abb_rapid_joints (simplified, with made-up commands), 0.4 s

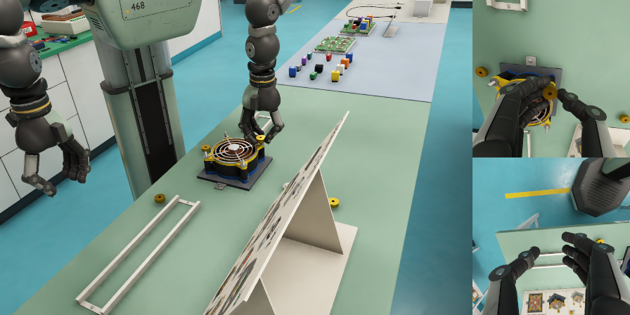R joints 122 79 -126 130 -83 2 25, 367 -386 162, -1 0 -100, -41 91 0, 36, tips 0 -28 145, 23 25 146, 0 26 146, -23 26 147. L joints 103 22 -122 117 -59 1 27, 408 86 82, -5 -3 -100, 90 43 -5, 19, tips 0 18 145, 23 -10 145, 0 -19 147, -23 -10 145. Torso joints 759. Base. Camera 1059 -462 573, -68 49 -54, 62 78 -8
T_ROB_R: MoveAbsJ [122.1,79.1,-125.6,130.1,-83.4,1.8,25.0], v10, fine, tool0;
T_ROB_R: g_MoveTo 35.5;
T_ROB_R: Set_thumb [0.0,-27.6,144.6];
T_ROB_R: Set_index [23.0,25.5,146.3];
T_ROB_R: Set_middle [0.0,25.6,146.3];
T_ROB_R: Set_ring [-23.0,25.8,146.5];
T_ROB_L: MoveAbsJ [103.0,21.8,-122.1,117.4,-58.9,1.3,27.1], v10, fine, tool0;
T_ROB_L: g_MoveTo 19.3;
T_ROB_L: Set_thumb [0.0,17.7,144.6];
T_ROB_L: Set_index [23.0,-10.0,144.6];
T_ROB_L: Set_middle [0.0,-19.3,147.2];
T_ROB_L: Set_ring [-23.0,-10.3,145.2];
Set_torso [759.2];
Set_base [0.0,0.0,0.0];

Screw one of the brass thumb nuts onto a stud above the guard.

T_ROB_R: MoveAbsJ [122.3,79.1,-125.5,130.2,-83.7,2.1,25.0], v10, fine, tool0;
T_ROB_R: Set_thumb [0.0,-28.1,144.9];
T_ROB_R: Set_index [23.0,25.0,146.5];
T_ROB_R: Set_middle [0.0,25.9,146.3];
T_ROB_R: Set_ring [-23.0,25.7,146.2];
T_ROB_L: MoveAbsJ [107.1,17.2,-126.8,117.4,-55.1,3.3,-22.1], v50, fine, tool0;
T_ROB_L: g_MoveTo 4.1;
T_ROB_L: Set_thumb [0.0,12.1,142.7];
T_ROB_L: Set_index [23.0,-11.0,145.6];
T_ROB_L: Set_middle [0.0,-10.9,144.2];
T_ROB_L: Set_ring [-23.0,-11.3,145.2];
Set_torso [757.4];
